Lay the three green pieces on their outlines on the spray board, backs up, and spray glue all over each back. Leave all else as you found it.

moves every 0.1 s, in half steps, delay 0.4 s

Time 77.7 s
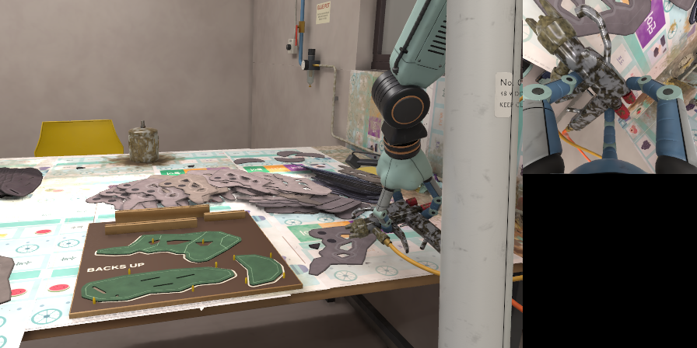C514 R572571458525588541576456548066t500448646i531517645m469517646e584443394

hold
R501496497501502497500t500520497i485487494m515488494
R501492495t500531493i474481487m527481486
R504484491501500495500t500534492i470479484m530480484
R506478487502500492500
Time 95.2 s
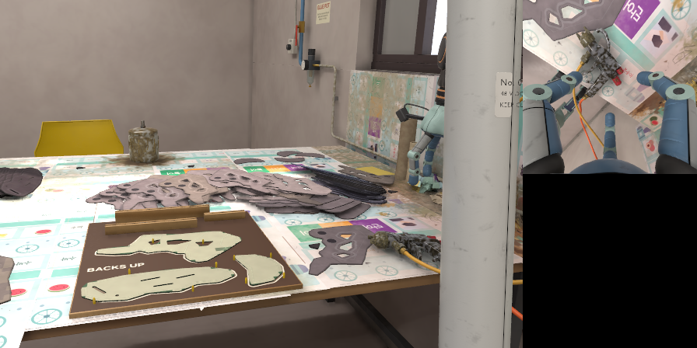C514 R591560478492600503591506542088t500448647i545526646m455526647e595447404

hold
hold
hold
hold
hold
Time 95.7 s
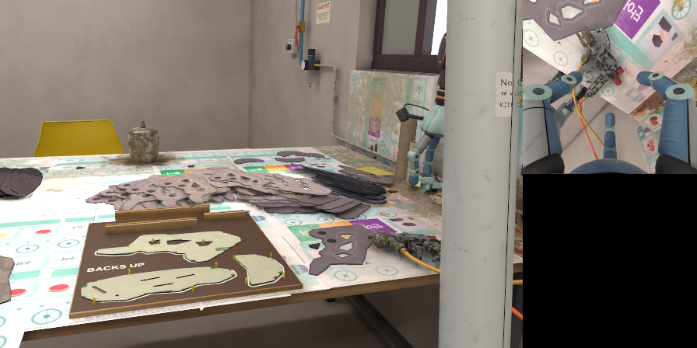C514 R591560477492600503591506542088t500448647i545526646m455526647e595447404

hold
hold
hold
hold
hold
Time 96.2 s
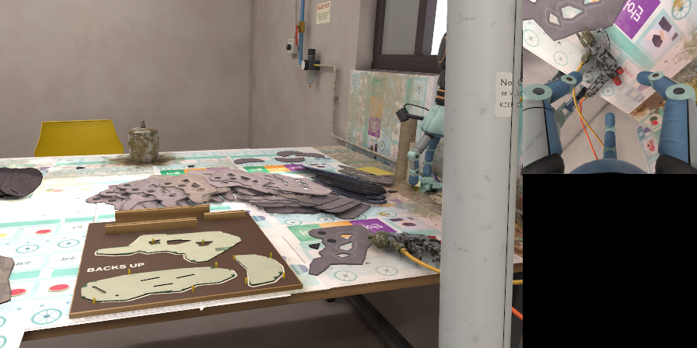C514 R591560477492600503591506542088t500448647i545526646m455526647e595447404

hold
hold
hold
hold
hold
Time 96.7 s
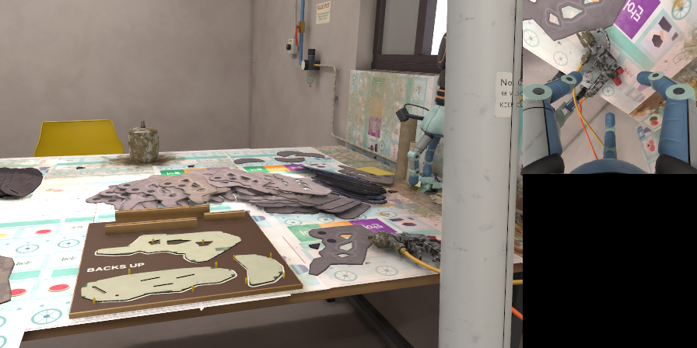C514 R591560477492600503591506542088t500448647i545526646m455526647e595447404

done
